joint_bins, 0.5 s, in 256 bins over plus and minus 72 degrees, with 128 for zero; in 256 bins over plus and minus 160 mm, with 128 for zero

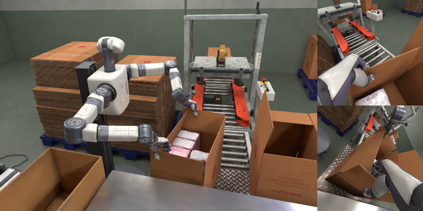R joints 77 91 -85 109 118 -55 -74, 445 -389 296, 22 -5 -97, 23 97 0, 57, tips 15 14 124, 21 93 125, 4 79 125, -13 80 121, -27 82 110. L joints 90 26 -105 101 -129 92 -17, 608 109 274, 42 -24 -87, -29 -95 12, 0, tips 16 -38 124, 21 -51 126, 5 -51 124, -12 -49 122, -28 -48 108. Torso joints 648. Base. Camera 676 -1439 1143, -19 87 -45, 98 20 -4

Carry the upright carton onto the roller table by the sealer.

128 127 129 126 127 129 127 124 128 131 128 128 124 128 128 123 128 128 124 128 127 125 128 128 128 128 128 128 128 128 0 128 128 128 128 128 128 128 128 128 128 128 128 128 128 128 128 128 128 128
